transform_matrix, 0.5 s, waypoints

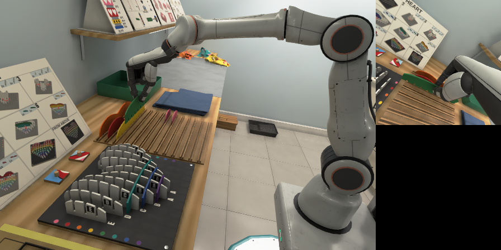R 743 -91 985, 9 0 -100, 100 -2 9, 0, tips 21 57 177, 23 76 178, 9 64 90, -14 61 80, -31 59 72. Base. Camera 408 641 1302, 17 -87 -46, -96 -25 12
matrix: 0.016 0.996 0.090 0.743 1.000 -0.016 0.003 -0.091 0.005 0.090 -0.996 0.985; gripper: 0.000; thumb: 0.021 0.057 0.177; index: 0.023 0.076 0.178; middle: 0.009 0.064 0.090; ring: -0.014 0.061 0.080; little: -0.031 0.059 0.072
base: 0.000 0.000 0.000

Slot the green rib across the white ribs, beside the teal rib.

matrix: 0.013 0.996 0.084 0.699 1.000 -0.013 0.005 0.023 0.006 0.084 -0.996 0.988; thumb: 0.023 0.072 0.171; index: 0.026 0.062 0.172; middle: 0.009 0.064 0.089; ring: -0.015 0.061 0.080; little: -0.030 0.059 0.073
